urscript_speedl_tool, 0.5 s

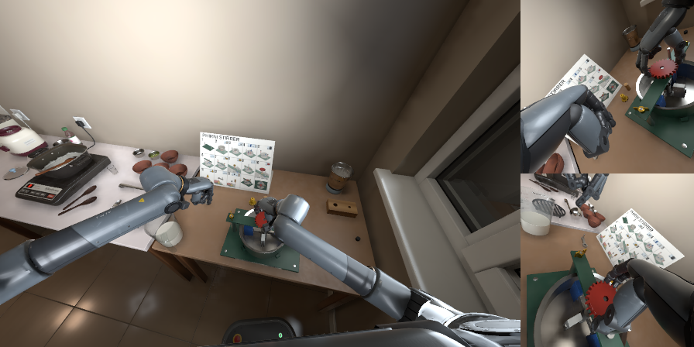R 16 626 353, -9 100 -3, -49 -2 87, 67, tips 16 4 124, 27 87 125, 6 88 125, -14 43 56. L -203 550 388, 1 100 0, -59 1 -81, 0, tips 24 -44 81, 23 -47 123, 6 -43 75, -13 -40 67. Base. Head -4 46. Camera 799, 0 72 69, 100 0 0

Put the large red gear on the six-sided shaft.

speedl(in_tool([-0.002, 0.001, 0.025, 0.00, 0.00, 0.00]), a=5) # right
rq_move(116) # right
set_thumb([0.000, 0.000, 0.000]) # right
set_index([0.000, 0.000, 0.000]) # right
set_middle([0.000, 0.000, 0.000]) # right
set_ring([0.000, 0.000, 0.000]) # right
speedl(in_tool([0.000, 0.000, 0.000, 0.00, 0.00, 0.00]), a=5) # left
rq_move(255) # left
set_thumb([0.000, 0.000, 0.000]) # left
set_index([0.000, 0.000, 0.000]) # left
set_middle([0.000, 0.000, 0.000]) # left
set_ring([0.000, 0.000, 0.000]) # left
set_base([0.000, 0.000, 0.000])
set_head([0.00, 0.00])
